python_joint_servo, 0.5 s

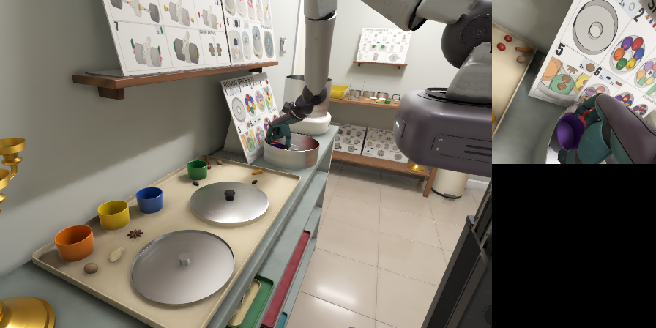R joints 19 65 -26 101 -49 -35 49, 489 -296 59, 0 0 -100, 94 -34 0, 38, tips 16 10 124, 16 82 125, 6 45 63, -10 42 56, -22 41 51. Torso joints 864. Base. Camera 199 620 400, 38 -84 -40, -90 -43 4
arm.servo_j([0.337, 1.143, -0.455, 1.756, -0.847, -0.602, 0.862])
arm.gripper.move(0.038)
arm.move_thumb(0.016, 0.010, 0.124)
arm.move_index(0.016, 0.082, 0.125)
arm.move_middle(0.006, 0.045, 0.063)
arm.move_ring(-0.010, 0.042, 0.056)
arm.move_little(-0.022, 0.041, 0.051)
torso.move(0.864)
base.move(0.000, 0.000, 0.000)

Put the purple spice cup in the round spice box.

arm.servo_j([0.337, 1.186, -0.452, 1.735, -0.807, -0.613, 0.839])
arm.gripper.move(0.023)
arm.move_thumb(0.017, 0.026, 0.123)
arm.move_index(0.016, 0.067, 0.124)
arm.move_middle(0.006, 0.044, 0.063)
arm.move_little(-0.021, 0.041, 0.052)
